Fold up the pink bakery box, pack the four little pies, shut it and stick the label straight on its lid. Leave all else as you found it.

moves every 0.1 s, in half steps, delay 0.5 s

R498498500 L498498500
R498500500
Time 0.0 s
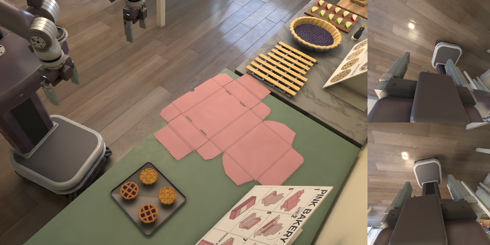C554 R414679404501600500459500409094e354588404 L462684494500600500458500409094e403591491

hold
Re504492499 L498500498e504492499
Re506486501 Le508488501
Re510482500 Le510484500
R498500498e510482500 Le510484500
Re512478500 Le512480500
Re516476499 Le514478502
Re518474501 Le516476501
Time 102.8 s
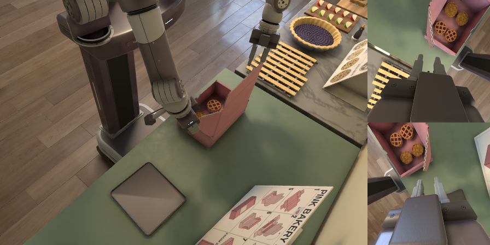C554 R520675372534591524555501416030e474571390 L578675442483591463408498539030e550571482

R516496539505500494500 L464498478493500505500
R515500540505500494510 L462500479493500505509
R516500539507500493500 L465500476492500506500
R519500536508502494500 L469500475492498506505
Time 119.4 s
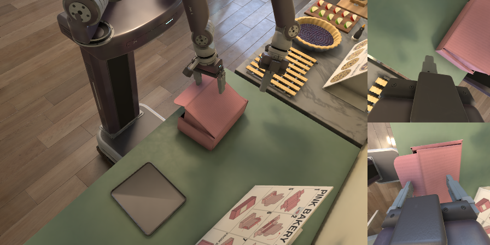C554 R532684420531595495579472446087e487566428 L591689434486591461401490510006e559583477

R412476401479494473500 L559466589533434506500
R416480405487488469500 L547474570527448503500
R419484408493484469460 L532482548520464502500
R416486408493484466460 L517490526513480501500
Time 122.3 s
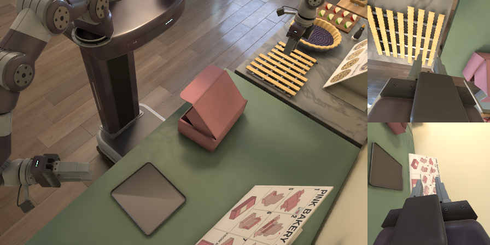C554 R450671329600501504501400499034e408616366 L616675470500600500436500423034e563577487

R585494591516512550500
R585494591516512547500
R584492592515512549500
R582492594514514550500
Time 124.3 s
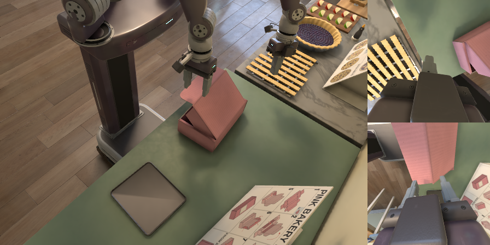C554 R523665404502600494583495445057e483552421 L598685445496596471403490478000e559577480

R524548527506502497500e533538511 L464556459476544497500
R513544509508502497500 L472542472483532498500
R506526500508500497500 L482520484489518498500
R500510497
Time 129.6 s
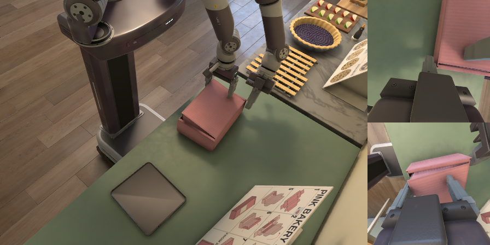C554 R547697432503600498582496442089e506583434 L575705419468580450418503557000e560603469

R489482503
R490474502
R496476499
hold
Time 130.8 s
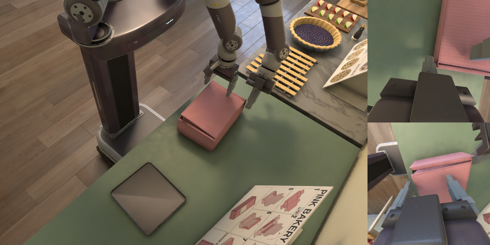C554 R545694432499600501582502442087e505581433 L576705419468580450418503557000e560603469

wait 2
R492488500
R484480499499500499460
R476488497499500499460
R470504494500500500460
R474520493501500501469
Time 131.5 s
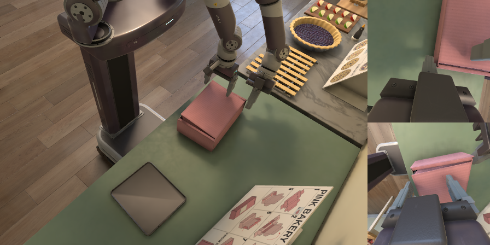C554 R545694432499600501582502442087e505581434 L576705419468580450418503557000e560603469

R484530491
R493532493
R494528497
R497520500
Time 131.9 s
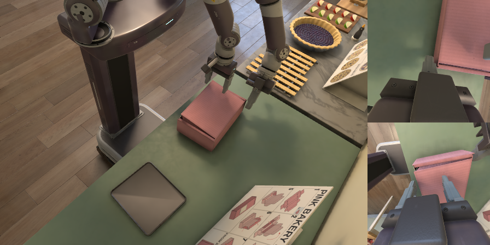C554 R542692432499600500582501442047e503578433 L575705419468580450418503557000e560603469

R497514500
hold
R497504500
hold
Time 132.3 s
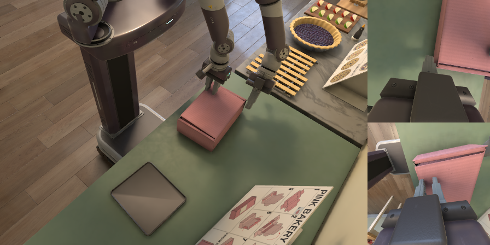C554 R539697431499600501582502442021e504581432 L576705419468580450418503557000e560603469

hold
R497500500
R497498500
R497494500
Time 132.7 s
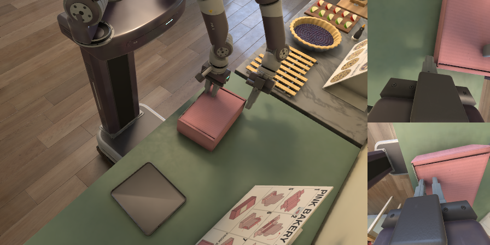C554 R539700431499600501582501442021e505583432 L575705419468580450418503557000e560603469

R497490500
R497486500
R497482500
R497470500
R497464500
R497474500
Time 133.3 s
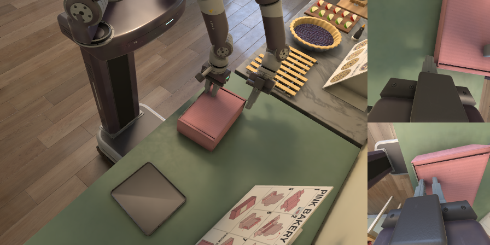C554 R539699431499600501582502442021e505582432 L576705419468580450418503557000e560603469

hold
hold
hold
R484486482500498492500 L507482507504488501500
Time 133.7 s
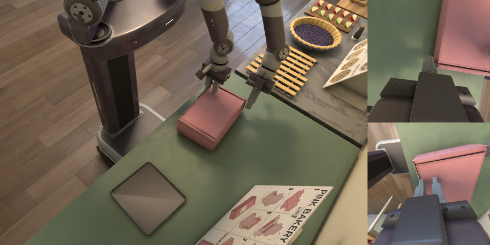C554 R539695431499600501582502442021e503578433 L576705419468580450418503557000e560603469

R469472463498494482514 L519462518511472502500
R451462441493492472500 L531442531520456505500
R436460428491490465500 L539434543527446506500
R431466427487490467500 L542442552527446506500
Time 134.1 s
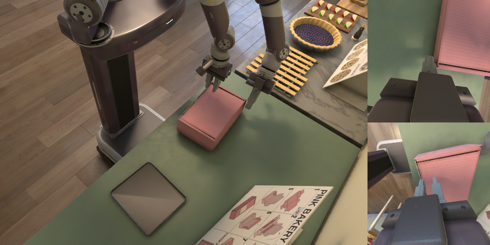C554 R539693431499600501582502442021e502577433 L576705419468580450418503557000e560603469

R436476431483492474500 L542460555523450505500
R440482432482492475500 L542470560523452505534
R433480422478494474500 L547470570527446506500
R419476413470498473500 L555466582531436507500
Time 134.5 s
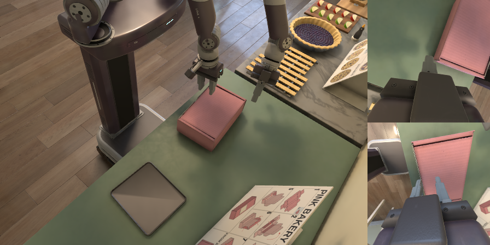C554 R530686420518598498583484447035e491566426 L582695425480586453405494530000e558590473

R411474405472496472500 L558464591533432506500
R410474402480494468500 L560462595534430507500
R415476406488488465500e387518413 L560464592534432507500e505488513
R418476409493484464500e374526407 L559466589531434507500e515498519
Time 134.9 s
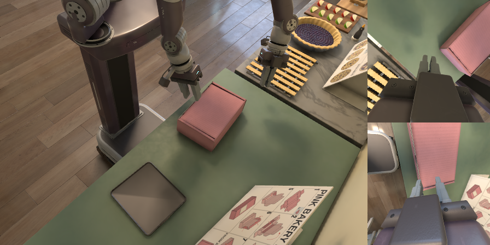C554 R519682407535593488581464455035e482562421 L591688436491592461401489497024e558582477

R416480408492484461500 L550472576527444506500
R413484405491486459500 L537476558521458503500
R409492404490486461500 L520488534514476502500
R408494402490486461500 L506494514507490501500
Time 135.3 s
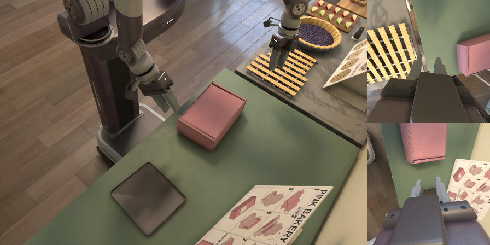C554 R498676385558578476571437468035e461562403 L605680457501599484419491442034e559574484

R408496405490486461500
R408496405488488459500
R411494405487488458500
R413494405488488457500
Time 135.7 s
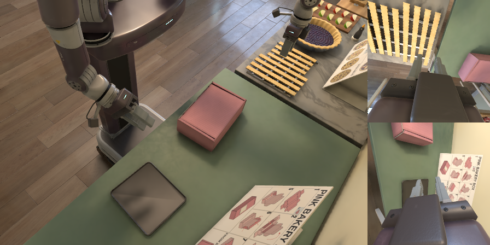C554 R480672365580556480553417480035e433572383 L613675469500600499442499419034e561575487

R430496420490480458500
R448496442492470461500
R473498467497476473500
R494498489499490489500
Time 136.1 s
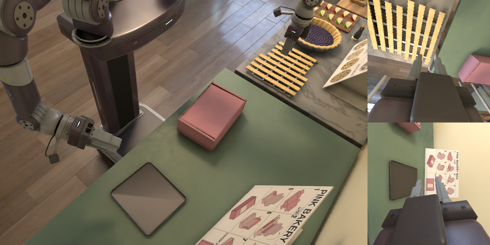C554 R460671344595528486527404492035e412590373 L613675469500600500442500418034e562575487

hold
hold
hold
R500500500
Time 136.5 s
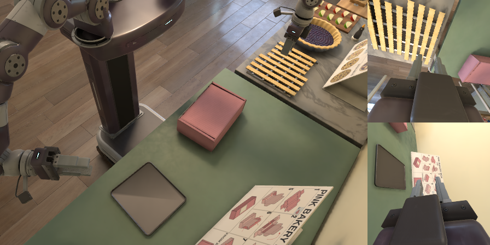C554 R448671332600504502504400499035e406610367 L613675469500600500442500418034e562575487

B500499500
B499492500
B498481500
B498469500
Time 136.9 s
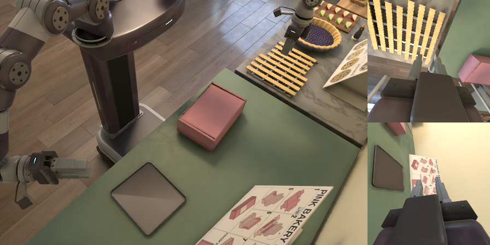C554 R448670331600501504501400499035e406615366 L613675470500600500442500418034e562575487

L493494496 B497458501
B496449501
B495442501
B494437500
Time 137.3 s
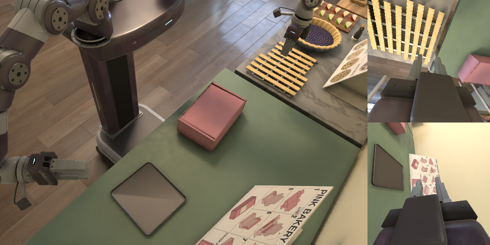C554 R447670330600501504502400499035e405615365 L612675469500600500442500418034e561575486

B494434501
B495434501
B495436501
B495440500
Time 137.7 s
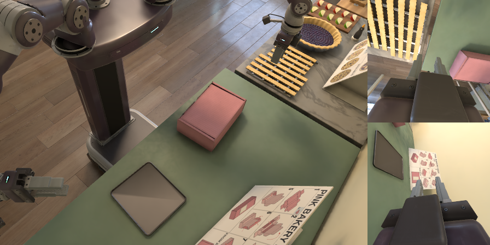C554 R432671314600501504501400499035e389615348 L596675453500600500443500418034e545575470

B495448500
B496455500
B497465501
B498476501
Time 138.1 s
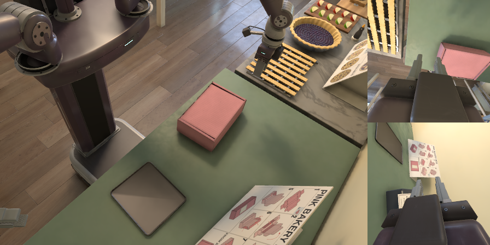C554 R412671293600501504501400499035e370615328 L576675433500600500443500418034e525575450

B499489500
hold
hold
hold
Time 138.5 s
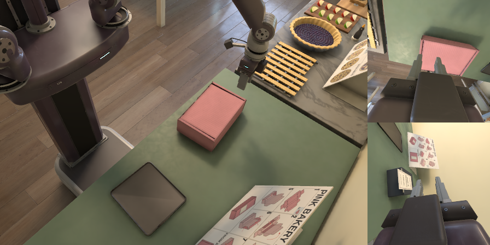C554 R398671279600501504501400499035e356615314 L562675419500600500443500418034e511575436

hold
hold
hold
hold
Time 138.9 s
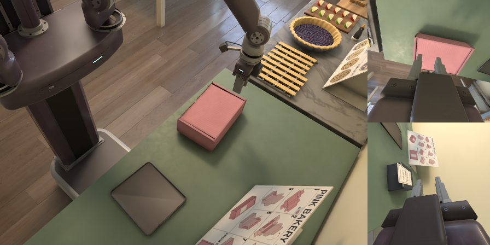C554 R396671277600501504501400499035e354615312 L561675417500600500443500418034e509576434

hold
R504518504
R506546505
R510578504
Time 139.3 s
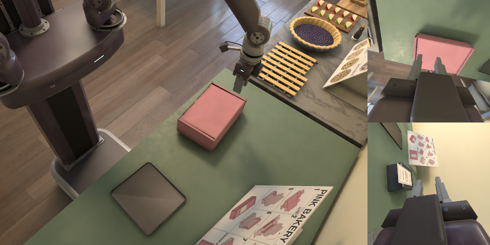C554 R396671277600501504501400499035e354615312 L560675417500600500443500418034e509575434

R514600505
R526596507
R536576508
R548546506
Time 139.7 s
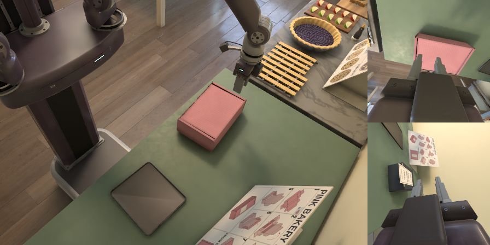C554 R397675278600501505501400499035e354620312 L561675417500600500443500418034e509575434

R554520506
R547506505
R533502503
R519500503
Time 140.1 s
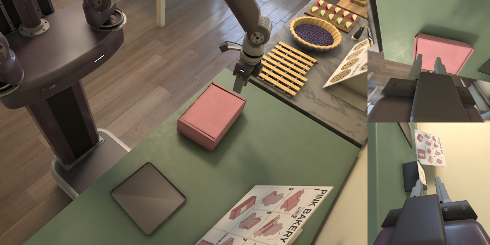C554 R401693278600501505501400499035e357635313 L561675417500600500443500418034e509575434

R511498502500500500465
hold
hold
hold
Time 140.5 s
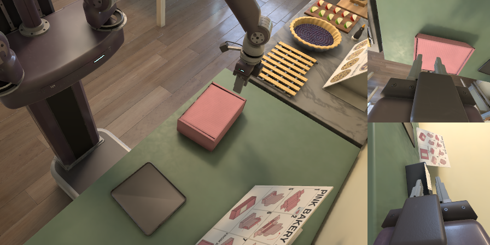C554 R412698279600501504501400499035e364640312 L561675417500600500443500418034e509575434

R500494503
R500488503
R497478503
R485468502
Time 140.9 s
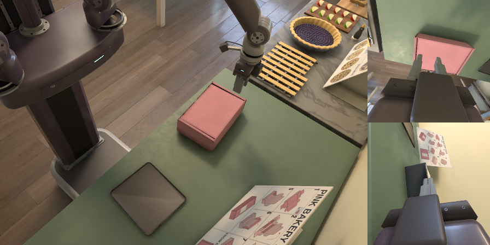C554 R414698279600501505501400499000e365640312 L561675417500600500443500418034e509575434

R475458507
R487454523
R509454546500498500500
R544464570
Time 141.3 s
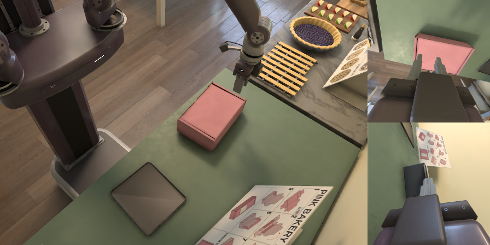C554 R414696279600501504501400499000e365637311 L561675417500600500443500418034e509575434

R572478590500496500500
R583486598
R585488600
R585488597499496499500
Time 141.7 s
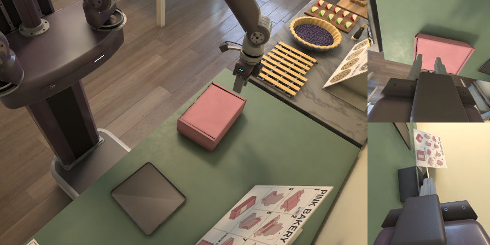C554 R412687283600501504501400499000e362626311 L561675417500600500443500418034e509575434

R585488600
R583488598
R585488600500498500500
R585488600500496500500
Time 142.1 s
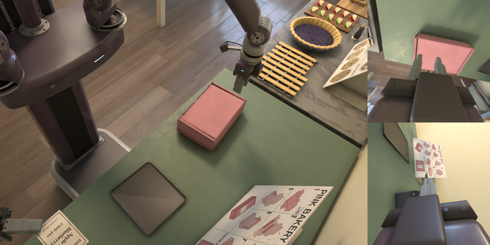C554 R426684300600501505502400499000e369618311 L561675417500600500443500418034e509575434

R583488598
R583490598
R583492598500498500500
R582498600e641508578
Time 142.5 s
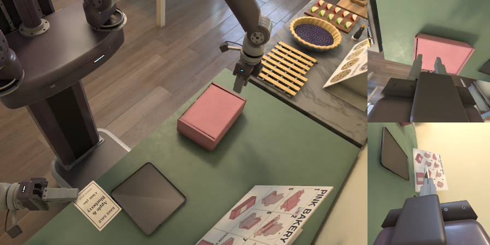C554 R447681323600501507501400499000e389613315 L561675417500600500443500418034e509575434

R581500599500498500500e637510599
R583504598e630508622
R583504598500498500500e615504638
R583504598
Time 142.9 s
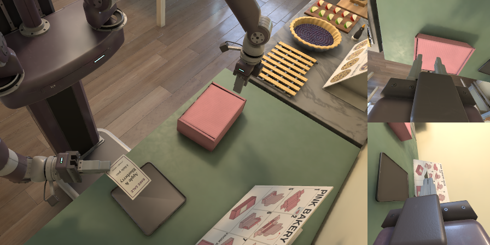C554 R465679343600501508501400499000e414613324 L561675417500600500443500418034e509575434

R582502597
R583502598500498500500
R583502598
R583504598
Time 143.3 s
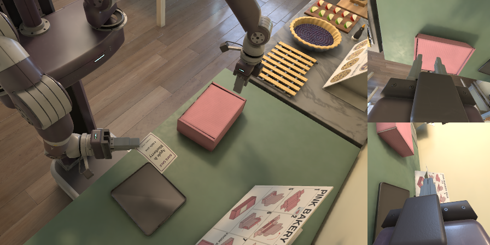C554 R484680363600501510502400499000e441614348 L561675417500600500443500418034e509575434

R583504598500498500500
R582502597
R577502593
R561502575
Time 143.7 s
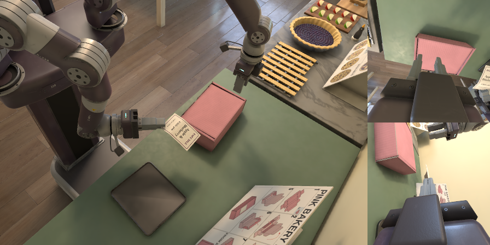C554 R502681384599501511501400499000e452613377 L561675417500600500443500418034e509575434

R543500553
R521500527
R505498510
hold
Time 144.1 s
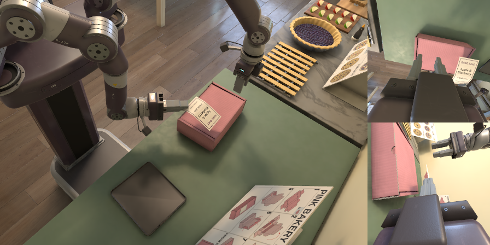C554 R520682404599501512501400499000e454614395 L561675417500600500443500418034e509575434

hold
R496516502497498506500 L490504491
R493532502498498511500 L478512480
R492536500498498514500 L465524465
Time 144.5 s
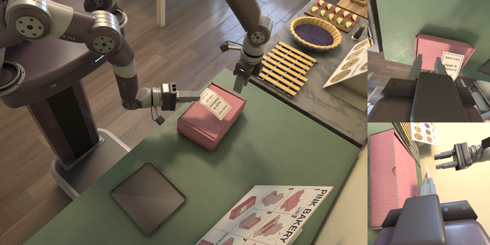C554 R526682411599501512501400499000e454615400 L561675417500600500443500418034e509575434

R493532502498500514500 L456532451
R493530502498500514500 L450542445
R493528502499500513500 L450548448
R493524502499500510500 L462556462
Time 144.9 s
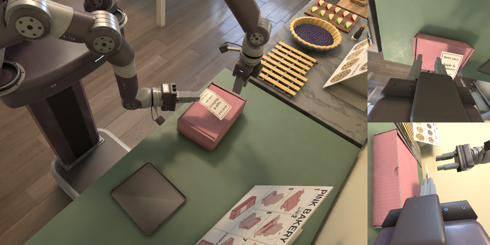C554 R526685411599505513505400500000e454616400 L559677415500600500443500418034e508575433

R494518503499500507500 L475560474
R496510502 L487550488
L494538497
L497528500
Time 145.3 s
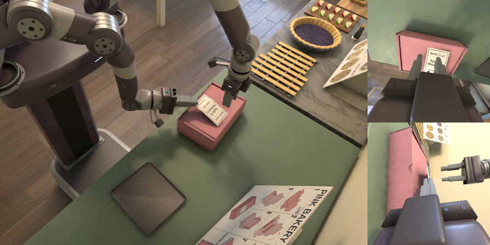C554 R525692411598515513515401501000e454617401 L550686404500600500443500418034e506578425

R497498500500500500511 L497524500
L497512500
hold
hold
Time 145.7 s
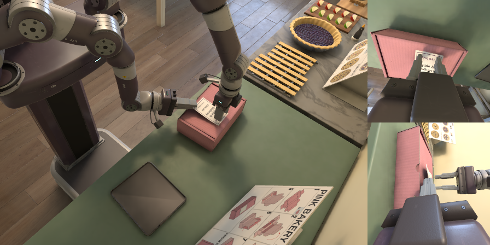C554 R525695412597518513518402501000e454618401 L547697401500600500443500418034e508585421

R497498500
R477496514
R460492523 L496506502
R463476504500506500500 L486494506
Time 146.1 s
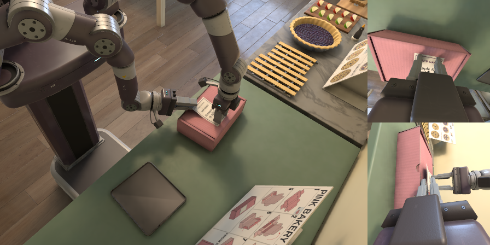C554 R524695412597518513518402501011e454618401 L547699401501600500443500418034e509587421

R479458470500514500500 L477484514
R487446428499528499500 L471484520
R486444394499542499540 L468498520
R485448377499550499540 L478512512
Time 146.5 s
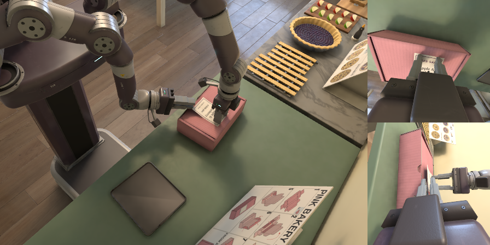C554 R521695414597519513519402501011e454617402 L547699401501600500443500418034e509587421

R488456372500552500540 L490518505
R491468391500544500529 L497512500
R494478421499534499500 L497506500
R495488458499520499500 L489492506
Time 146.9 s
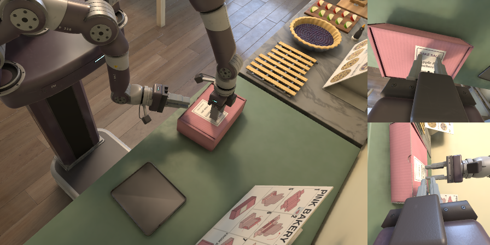C554 R517685401598519494519402498031e452607403 L542698404500600500443500418034e507583422

L479480514
R497494497 L471484520
L468498520
L478512512
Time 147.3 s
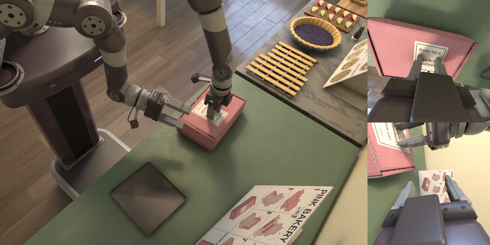C554 R514679379592519465518402493080e452600398 L541699405500600500443500418034e507584422

L492520503
L497516500
R499500499 L497504500
L489492506
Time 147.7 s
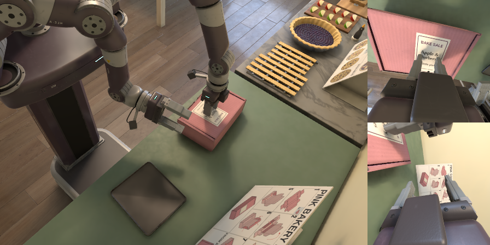C554 R514678378591519462517402493080e452599398 L536698409500600500443500418034e505580424

L479478514
L472482518
L468498520
L478514512
